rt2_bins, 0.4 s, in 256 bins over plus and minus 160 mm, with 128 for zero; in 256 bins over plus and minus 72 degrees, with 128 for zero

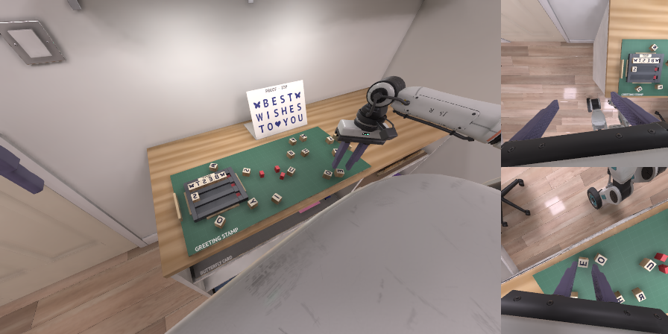R 279 -548 58, 0 1 -100, 69 73 1, 36. L 440 199 297, 0 0 -100, 0 -100 0, 128. Base. Camera 134 -46 493, 55 -39 -74, -58 -82 0

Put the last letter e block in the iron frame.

0 127 126 126 128 128 129 183 128 128 128 128 128 128 0 128 128 128
